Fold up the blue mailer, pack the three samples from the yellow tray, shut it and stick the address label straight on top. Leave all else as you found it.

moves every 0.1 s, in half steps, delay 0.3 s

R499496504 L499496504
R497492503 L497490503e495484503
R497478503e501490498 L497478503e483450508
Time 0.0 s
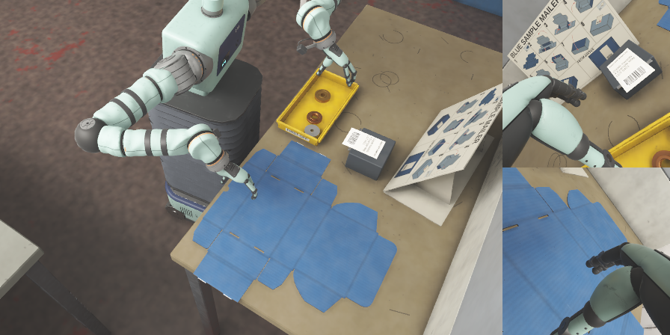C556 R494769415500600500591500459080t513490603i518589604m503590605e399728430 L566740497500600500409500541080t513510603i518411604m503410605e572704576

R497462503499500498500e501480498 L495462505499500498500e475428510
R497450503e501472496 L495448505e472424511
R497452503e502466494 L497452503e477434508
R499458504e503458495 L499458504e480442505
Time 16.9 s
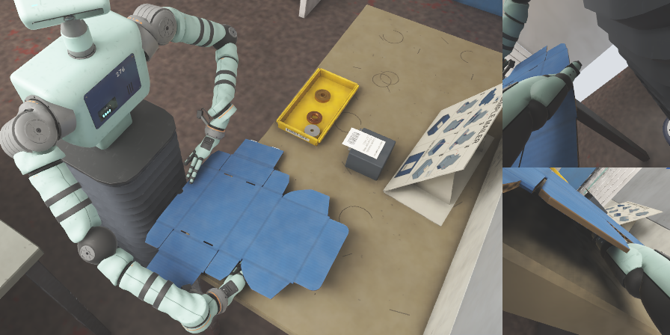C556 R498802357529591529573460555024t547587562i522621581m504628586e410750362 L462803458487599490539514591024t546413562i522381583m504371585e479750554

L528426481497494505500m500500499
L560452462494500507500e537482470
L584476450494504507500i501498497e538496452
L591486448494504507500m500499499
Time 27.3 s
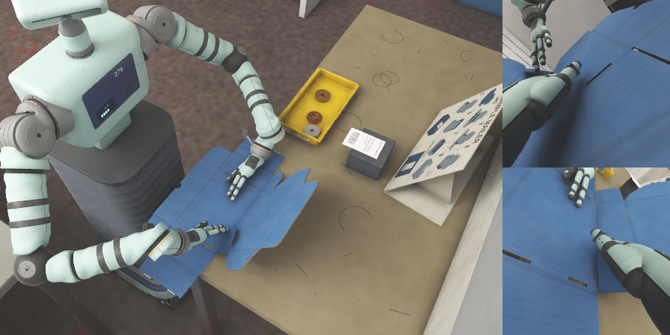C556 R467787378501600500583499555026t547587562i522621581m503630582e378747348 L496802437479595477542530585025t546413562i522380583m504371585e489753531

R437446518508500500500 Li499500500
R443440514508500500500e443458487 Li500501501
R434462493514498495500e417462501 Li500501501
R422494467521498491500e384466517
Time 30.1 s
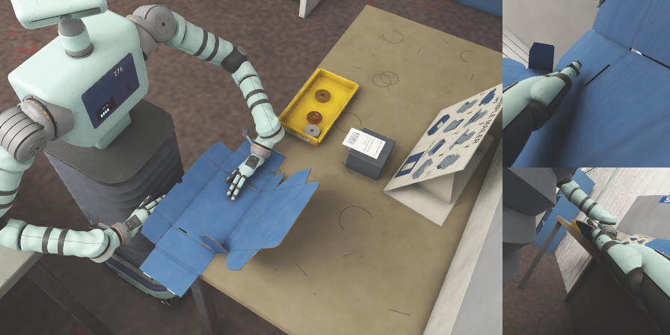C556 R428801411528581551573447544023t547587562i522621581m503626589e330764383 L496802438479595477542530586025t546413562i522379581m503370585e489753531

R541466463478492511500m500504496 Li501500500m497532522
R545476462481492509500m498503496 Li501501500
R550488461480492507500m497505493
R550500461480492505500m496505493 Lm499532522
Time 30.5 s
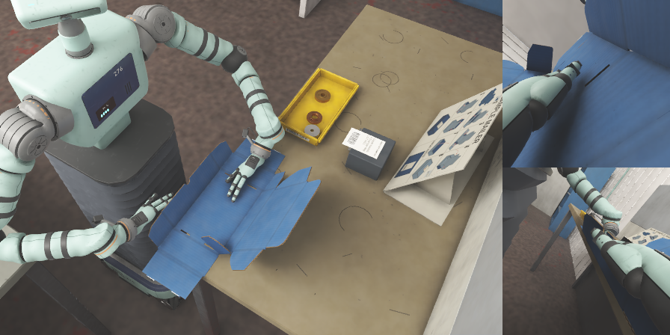C556 R434792404518590539574461555024t547587562i522621581m506627588e337758367 L496802438479595477542530586025t546413562i522380582m501371585e489753531

R544510466484494504500m495503496 Li500502502
R533514476488498505500m493502498 Li500501502m500532522
R520512487493500504500m492501500
R510506494m491500501 Li500502502m500532522
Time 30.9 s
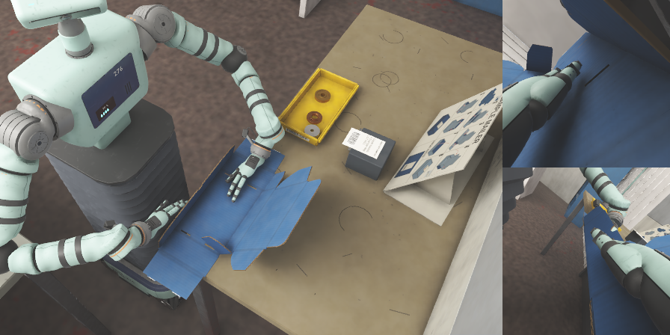C556 R443790395512596526571473565026t547587562i522621581m511630583e350754357 L496802438479595477541530586025t546413562i523380581m501370585e489753531

Rm491498502 Li500501501
Rm491499502
Rm490498503 Lm500532522
Rm490498503 Li499501502
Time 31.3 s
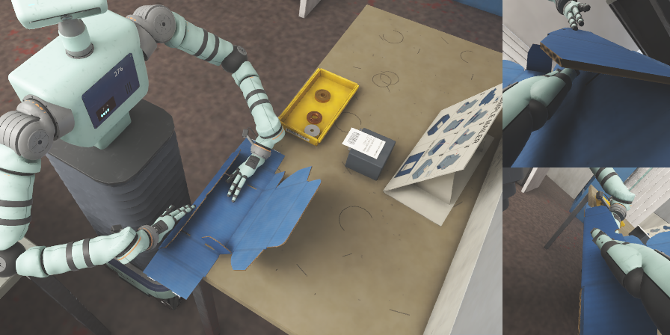C556 R446792393511597523570477568026t547587562i522621581m509632581e356754355 L496802438479595477541530586025t546413562i523380581m502370585e489753531

Rm489498502 Lm501532522
Rm490498502
Rm491497502
Li499502502
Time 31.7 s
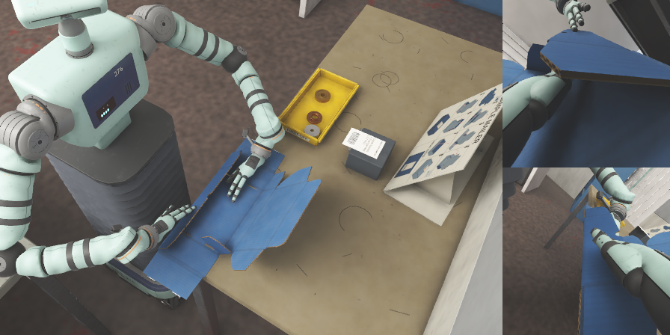C556 R446792393511597522570477568026t547587562i522621581m505631583e356754355 L496802438479595477541530586025t546413562i523379581m502370584e489753531

hold
Rm493496504
Rm493497503 Li499501500m501532522
Li499501501
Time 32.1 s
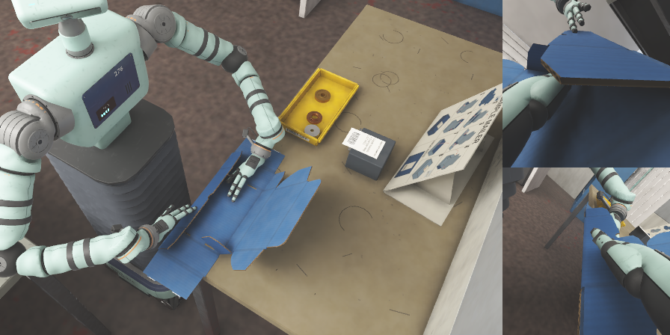C556 R446792393510597522570477568026t547587562i522621581m503631583e356754355 L496802438479595477541530586025t546413562i523380582m503370584e489753531

Rm493496504
Rm494496504
Rm494496505
Rm494495505
hold
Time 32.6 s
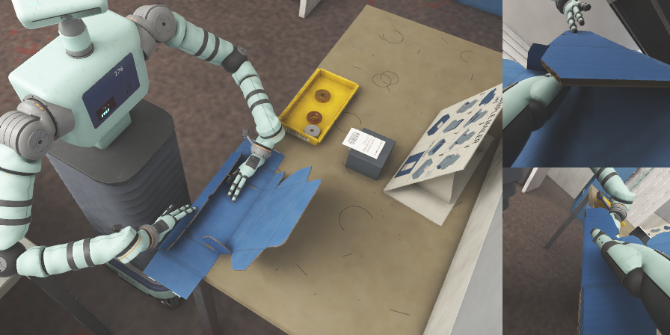C556 R446792393510597522570477568025t547587562i522621581m502630584e356754355 L496802438479595477541530586025t546413562i523379581m503370584e489753531

Rm495495505 Li498501501
hold
Lm501531522
Rm495495505
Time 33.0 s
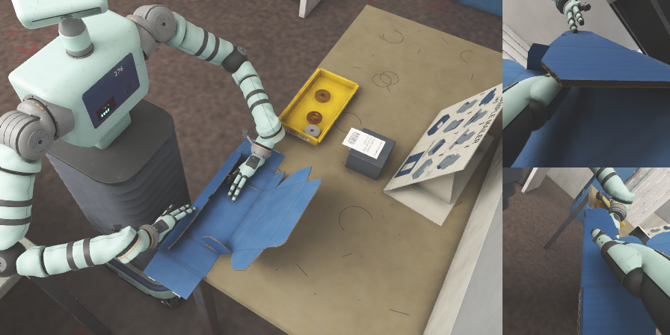C556 R446792393511597522570477568025t547587562i522621581m503629585e356754355 L496802438479595477541530586025t546413562i522379581m503370584e489753531

Li499501502
Rm496495505
R488496507504504501500m496495505
R470486521513508499500e459504516 Li499503503
R458488532517510498500 Li499504504
R455498538519510497500m498497503 Li499503503
R454510540522510494500 Li500501500
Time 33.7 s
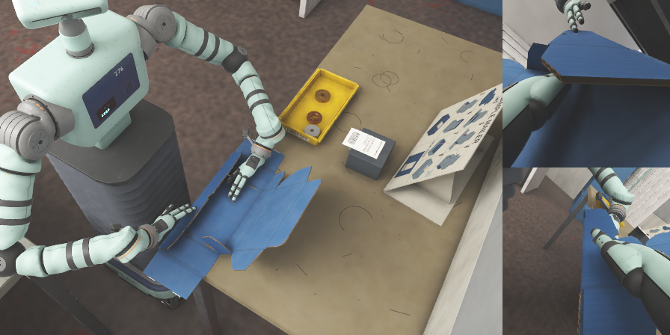C556 R445791394511597524570476567025t547587562i522621581m502628586e354754355 L496802437479595477541530586026t546413562i522379581m504370584e489753531

R457520538522510494500 Li500501501
R451514506510504503500m503503497
R440498461492496514500m504504496 Li500502502
R437490432482492520500e465428460
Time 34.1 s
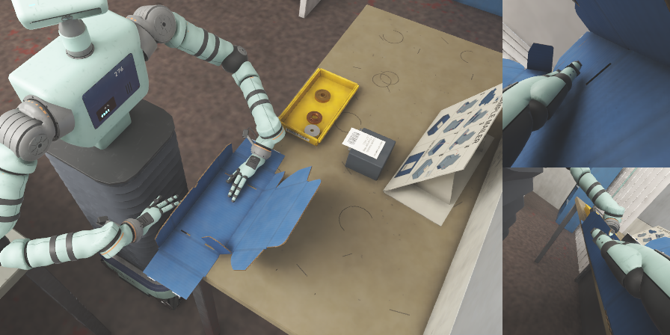C556 R435790402517592536573464557023t547587562i522621581m500625590e341756362 L496802437479595477541530586025t546413562i522379581m504370584e489753531

R440488422480490522500e474422458
R447490418479490523500e487424457 Li500502502
R457492412480490522500
R474494435486492515500
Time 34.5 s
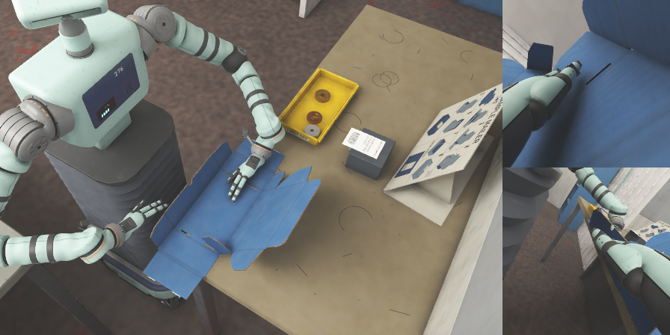C556 R423791396510593534576470558024t547587562i522621581m503628587e331747361 L496802437479595477541530586025t546413562i522380581m504370584e489753531

R491496473 Li500501502
hold
R502498501 Li500502503
hold
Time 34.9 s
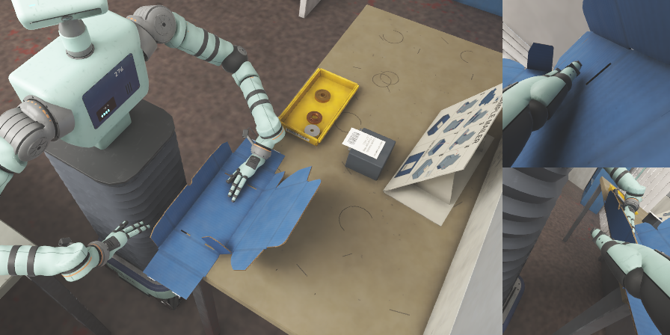C556 R413790380496597523574487566024t547587562i522621581m504628586e329733354 L496802437479595477541530586025t546413562i522380581m504370584e489753531

R521492491498498501500 Li500502502m499530522
R545484479497494503500 Li500501501
R560480470497490503500
R564478469497490503500 Li500502502
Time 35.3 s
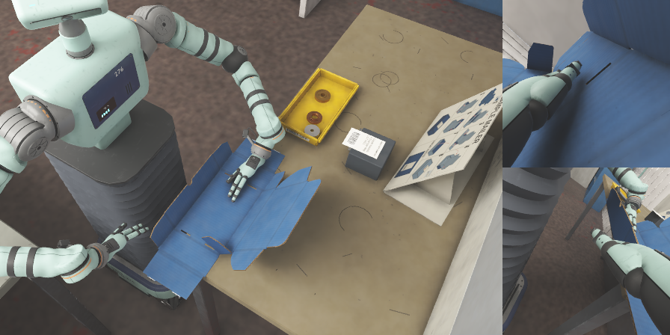C556 R412790378495598521574490566024t547587562i522621581m504628586e329733353 L496802437479595477541530586025t546413562i523379581m504370584e489753531

R566476478497490505500
R567474491495490509500m499501499
R567472505492490514500
R564470523491490518500m498503497
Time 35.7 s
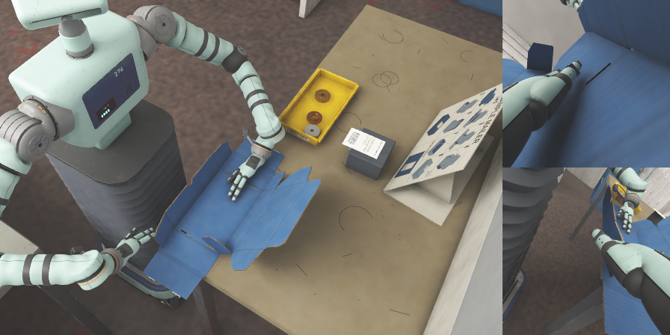C556 R422787373491598519570492571024t547587562i522621581m504628586e342734347 L496802437479595477541530586025t546413562i522379581m504370584e489753531

R554470537488492524500
R543472542485492527500
R531474548482492528500m499502497
R521476553481490526500i500498502m500502497
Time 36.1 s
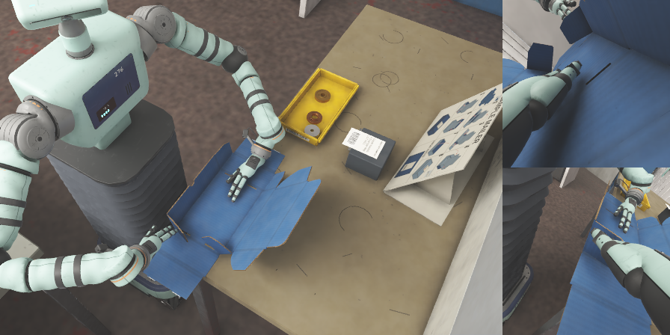C556 R437781372479597513563504577024t547587562i522621581m504628587e362734341 L496802437479595477541530586025t546413562i522379581m504370584e489753531

R512482555479488523500i500498502m500500499
R506486555478486519500m501499501
R502490540484488512500i501501498m501498502 Li499502503
hold
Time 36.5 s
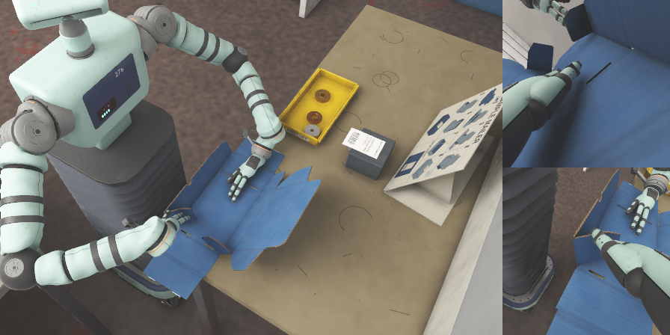C556 R443776382458591498555527579025t547587562i522620583m503630584e382730340 L496802437479595477541530586025t546413562i523379581m504370584e489753531

R499498504i501503496 Li499503503
R499498502500500500500 Li500502502
hold
Ri501501499 Li500503503
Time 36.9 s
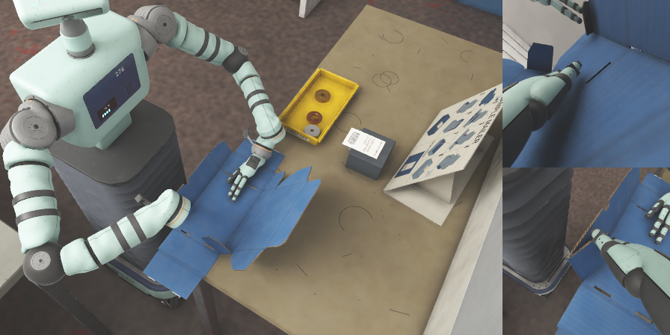C556 R444774389450585484545541579024t547587562i522619583m504629585e394726341 L496802438479595477541530586026t546413562i523379581m504370584e489753531

Lm499531523
hold
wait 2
Lm498531523
R499498502
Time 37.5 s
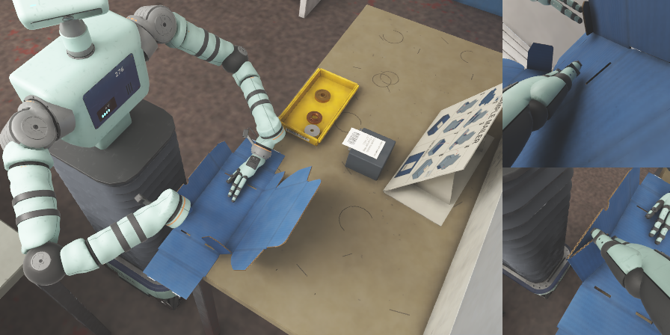C556 R444774389450585484545541579025t547587562i522621580m504628586e394726341 L496802437479595477541530586025t546413562i523379581m504370584e489753531

R498498501i501500501 Li499503503
Lm498532523
Ri501499501
Ri501498502 Li500503504
hold
R502498501i500499500 Lm499533523
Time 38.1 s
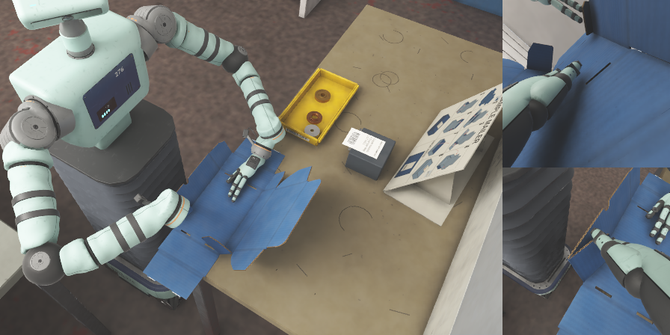C556 R443774389450585484545541579025t547587562i523621581m504628586e394726341 L496802437479595477541530586025t546413562i522380581m503370584e489753531

R515492483503504495500
R534482459511508490500i500500499e484504498 Li500503503
R527470453516512486500 Li500502502
R504460462519514482500i500501500 Li500502502
R472466464520516480500 Li500503503
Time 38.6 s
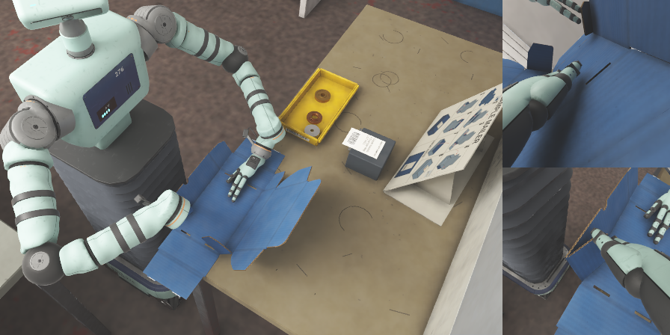C556 R445774388452586486547540579024t547587562i523619582m504629586e393726341 L496802437479595477541530586025t546413562i522379581m504370584e489753531

R445482458520518480500
R431496457520520480500i499500500
R426506460521522483500
R425522472519522482500 Li500502502
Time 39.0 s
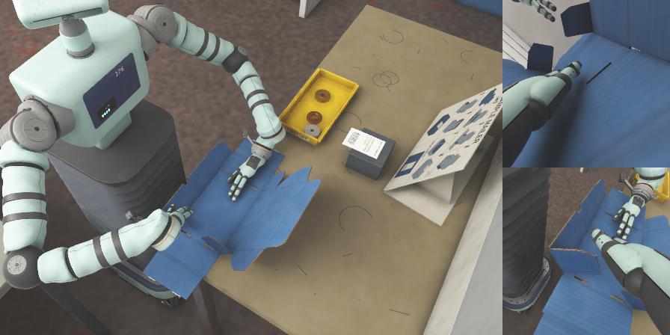C556 R446767379462593503559522578025t547587562i523621581m504629586e381726338 L496802437479595477541530586025t546413562i523380581m504370584e489753531

R424540488515522481500e377502534
R424550498513522481500
R423554500514524479500
R427560503514524479500 Li500502503
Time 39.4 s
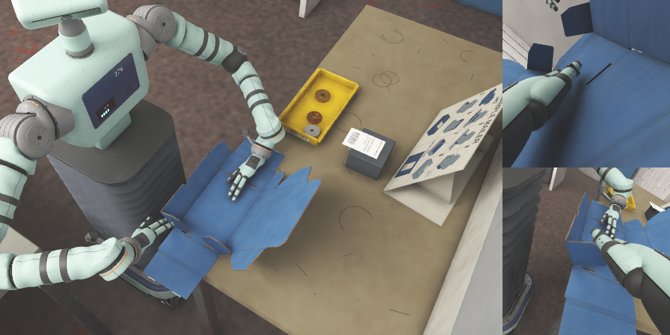C556 R431769371479595522573500568024t547587562i522621581m504629586e353724340 L496802437479595477541530586025t546413562i522380582m504370585e489753531

R432566507513522481500
R451576512510522480500 Li500502502
R475588516505520481500 Li500501501
R492594521505518481500
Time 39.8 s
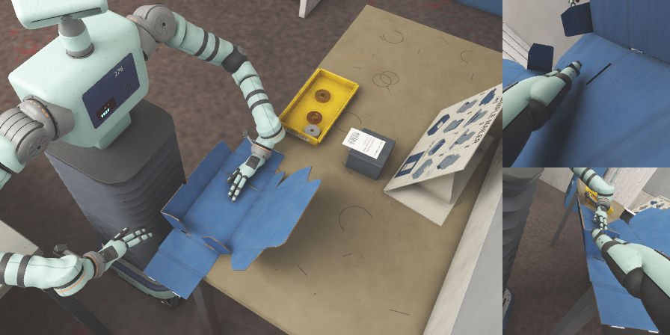C556 R415781371500594534582480553025t547587562i522621581m504629586e328727352 L496802437479595477541530586025t546413562i522380581m503370585e489753531

R500594523503518482500 Li500502502
R502566517501512488500 Li501502502
R502526507
R503502503
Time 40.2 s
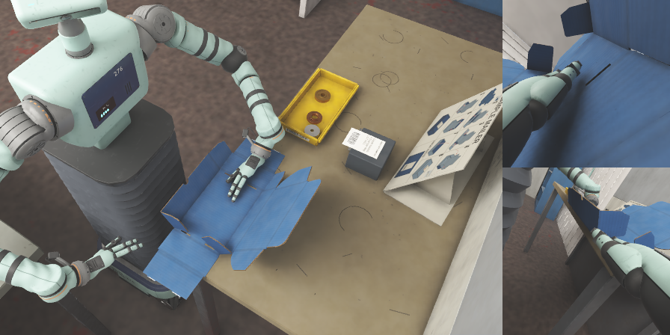C556 R408800374521590539585464538025t547587562i522621581m504629586e318743370 L496802437479595477541530586025t546413562i522379581m503370585e489753531

Lm500532522
hold
hold
hold
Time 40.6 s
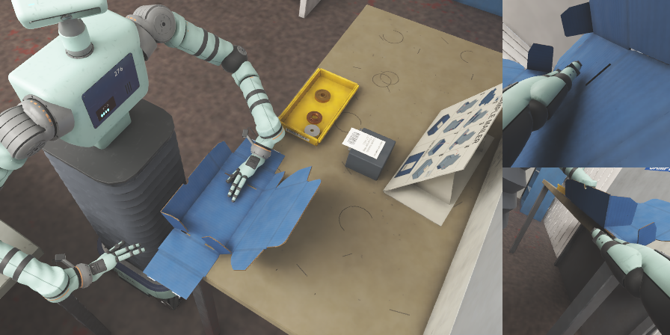C556 R408809376528588538585458533025t547587562i522621581m504629586e319750377 L496802437479595477541530586025t546413562i522380581m503370585e489753531

R504496499
hold
hold
R527500501499502498500
R551500501
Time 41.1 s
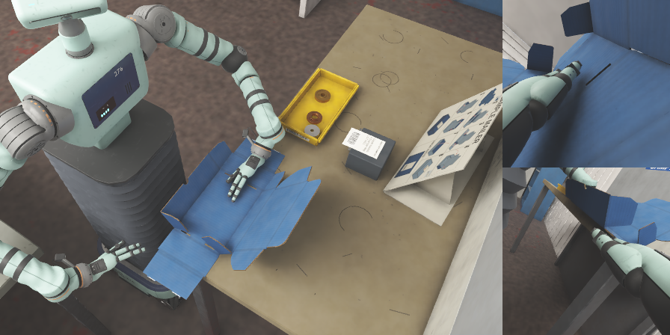C556 R408808376528588538585459533025t547587562i522621581m504629586e319750377 L496802437479595477541530586025t546413562i522380581m503370585e489753531

R562498502499502498500 Lm500532522
R559494503499502498500
R547478504497502497500
R534460505495500497500
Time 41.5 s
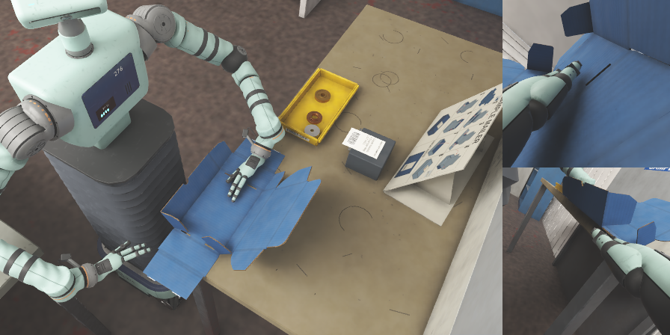C556 R414809376529588537584458533025t547587562i522621581m504629586e322753376 L496802437479595477541530586025t546413562i522380582m503371585e489753531

R526448505495496497500
R526444505496492499500 Li500501501
R528446510497488503500m499502499
R535450516499484504500
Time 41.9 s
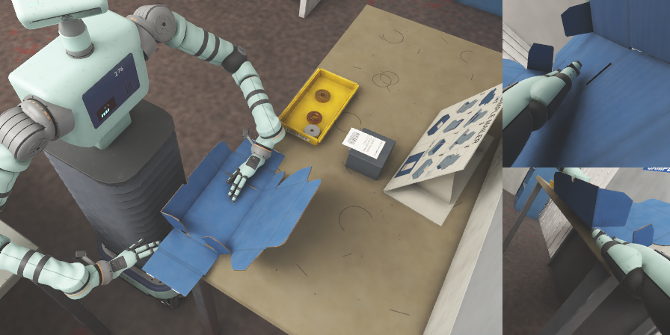C556 R424805376531588535584457534024t547587562i522621581m504628587e327755372 L496802437479595477541530586025t546413562i523380581m504371585e489753531

R541458523499482502500
R542468528499484502500i499504496m500501498
R526480519499490502500i500503496m500502497
Ri500501499m501504495
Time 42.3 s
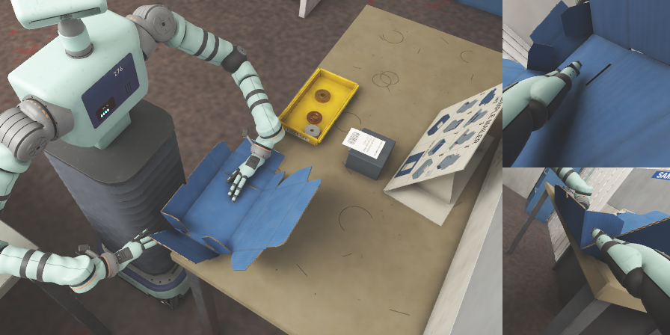C556 R430794378527590535581459542023t547587562i523618584m503628586e331750364 L496802437479595477541530586025t546413562i522380581m503371585e489753531

Ri500499501m501503497
Ri500499500
Rm502500499
R503498503i500499500m502499500
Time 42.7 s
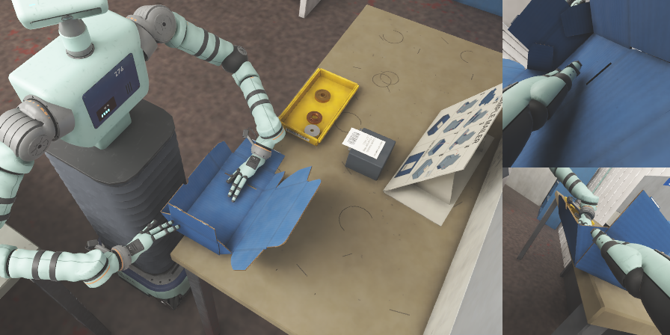C556 R435790382523590537578460548025t547587562i522621581m502628586e337749359 L496802437479595477541530586025t546413562i523380581m504370585e489753531

R501500498i500499500m502500499
R487508470501498496500i501502497m502500499
R473518439502496492500m502501499
R466522427504494493500
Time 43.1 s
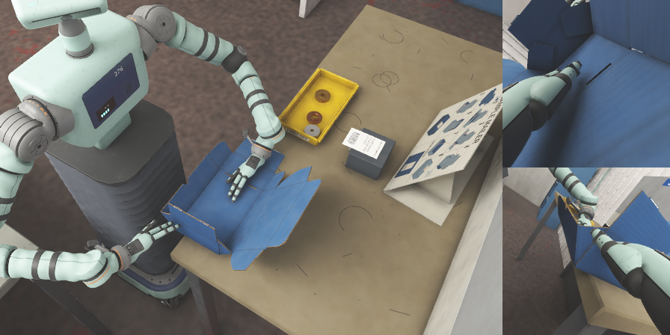C556 R435790382524590537578460548024t547587562i522618585m503629585e337750359 L496802437479595477541530586025t546413562i523380581m504370585e489753531

R463518422502494492500m501500501
R462496416497494495500i500503496m499499502
R463472414494494500500
R467450421488496507500m499499501 Li499501502
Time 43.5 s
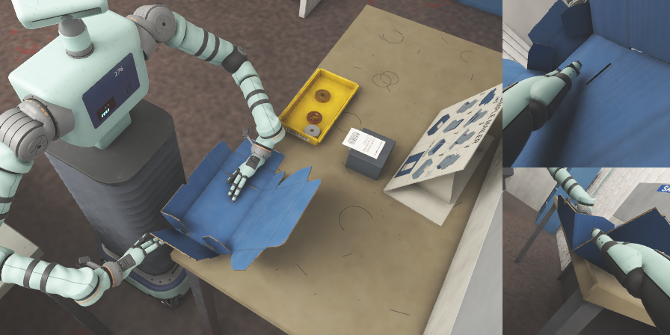C556 R430793371527588540575455549024t547587562i522618585m505630583e335750361 L496802437479595477541530586025t546413562i523380581m504370585e489753531

R476432436483496510500i500499500
R489410464477496515500i500502497
R506400493477500517500
R530416529480506513500 Li500501501
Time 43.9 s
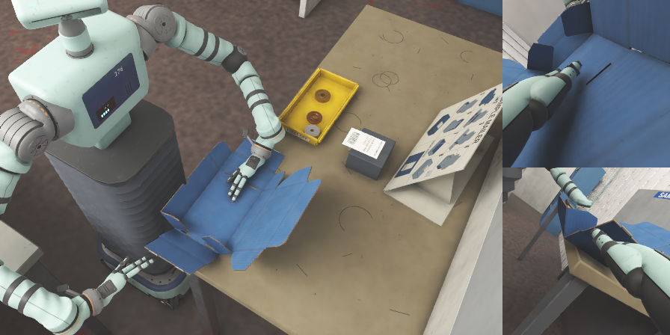C556 R421788352526589537572456554024t547587562i522618584m504629585e334743356 L496802437479595477541530586025t546413562i523379581m504370585e489753531

R551440557485512509500
R561458572493516502500
R566470580496518499500 Li501500500
R569474583496518499500
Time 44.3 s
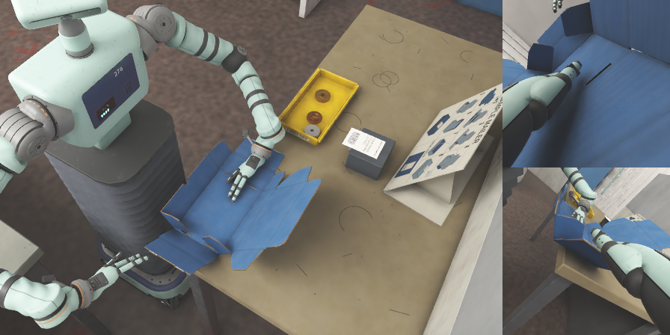C556 R422770350516596522576474559023t547587562i522618585m504629586e332726349 L496802437479595477541530586025t546413562i522379582m504370585e489753531

R569474583497516497500
R569474583499516498500 Lm499532522
R569474584499518498500
R569474584497518497500e592550487
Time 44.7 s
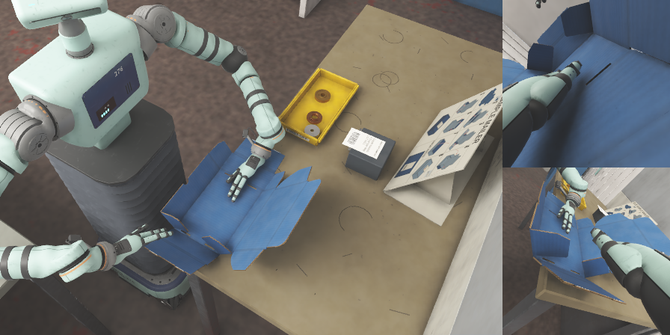C556 R436763366516598514584479550023t547587562i522618585m504629586e339721344 L496802437479595477541530586025t546413562i523379581m504370585e489753531

R564476577497516497500e600558496 Li499500500
R541482548499510498500
R516492519 Lm499532523
Lm499532523
